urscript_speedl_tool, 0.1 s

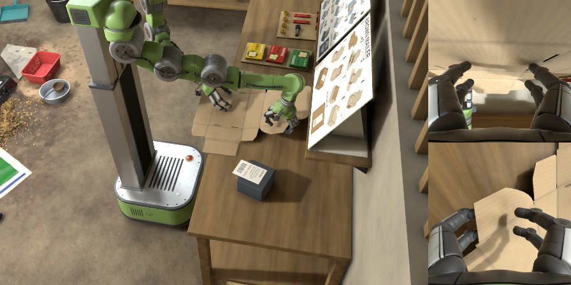R 224 1427 1303, -14 99 3, -85 -13 50, 45, tips 19 -30 131, 18 31 130, -18 31 131, -18 -31 131. L 15 1457 1512, 78 61 -16, 20 1 98, 100, tips 18 59 146, 18 -58 146, -18 -58 147, -18 58 146. Base. Camera 2286, -3 76 65, 100 4 0

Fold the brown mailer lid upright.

speedl(in_tool([0.027, 0.053, -0.085, 0.20, -0.07, -0.18]), a=5) # right
rq_move(164) # right
set_thumb([0.000, 0.000, 0.000]) # right
set_index([0.000, 0.000, 0.000]) # right
set_middle([0.000, 0.000, 0.000]) # right
set_ring([0.000, 0.000, 0.000]) # right
speedl(in_tool([0.006, 0.002, 0.008, 0.01, -0.06, 0.01]), a=5) # left
rq_move(53) # left
set_thumb([0.000, 0.000, 0.000]) # left
set_index([0.000, 0.000, 0.000]) # left
set_middle([0.000, 0.000, 0.000]) # left
set_ring([0.000, 0.000, 0.000]) # left
set_base([0.000, 0.000, 0.00])
